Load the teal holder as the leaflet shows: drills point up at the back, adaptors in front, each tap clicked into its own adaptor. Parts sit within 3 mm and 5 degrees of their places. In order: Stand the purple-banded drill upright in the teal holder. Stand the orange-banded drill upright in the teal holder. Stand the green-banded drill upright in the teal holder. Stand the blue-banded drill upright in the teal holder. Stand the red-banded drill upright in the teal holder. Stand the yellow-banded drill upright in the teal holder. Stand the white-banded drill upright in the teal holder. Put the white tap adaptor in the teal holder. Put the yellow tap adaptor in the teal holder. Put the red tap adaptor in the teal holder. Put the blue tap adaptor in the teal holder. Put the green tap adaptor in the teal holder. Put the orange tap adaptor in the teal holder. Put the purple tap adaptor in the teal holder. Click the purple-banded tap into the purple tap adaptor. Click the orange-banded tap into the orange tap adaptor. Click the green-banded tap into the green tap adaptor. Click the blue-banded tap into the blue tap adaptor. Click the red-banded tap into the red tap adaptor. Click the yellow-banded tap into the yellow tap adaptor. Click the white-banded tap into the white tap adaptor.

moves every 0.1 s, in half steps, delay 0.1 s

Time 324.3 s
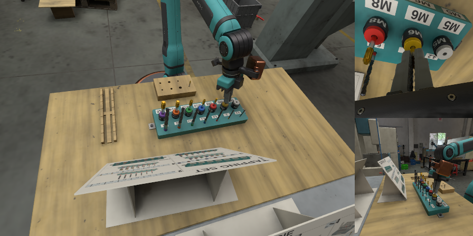C556 R566637366519596482568500574005

hold
hold
R498494501
hold
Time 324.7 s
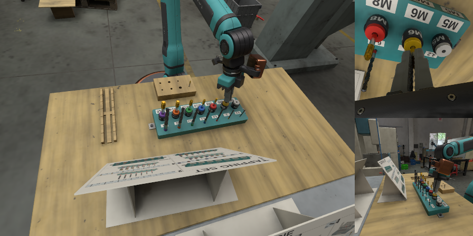C556 R566636366519596482568500574005

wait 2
R500506502
R500514502500500500512
R500514502
hold
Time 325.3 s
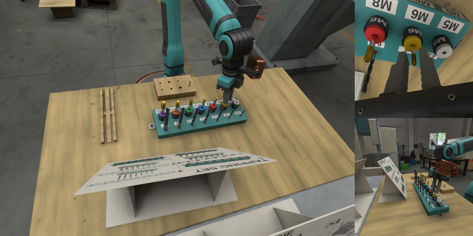C556 R566637366519596482568500574017

hold
R500496502
R500474502
R495450505
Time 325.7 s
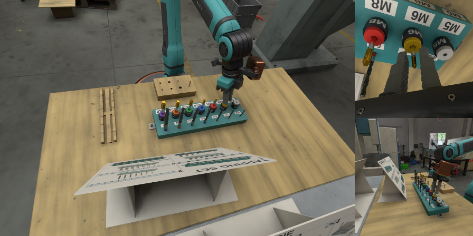C556 R566637366519596482568500574017

R475440519501500502500
R450444537503500505500
R423462558505500505500
R402476573505500505500
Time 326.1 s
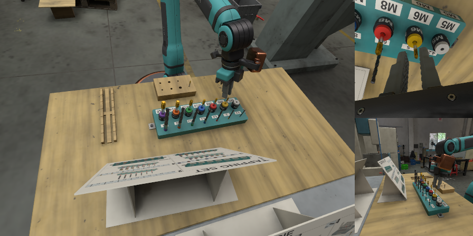C556 R562629369518597483568500574017

R392490582505500505500
R386498586507500507500
R385504587507500507500
R387506585507500509500
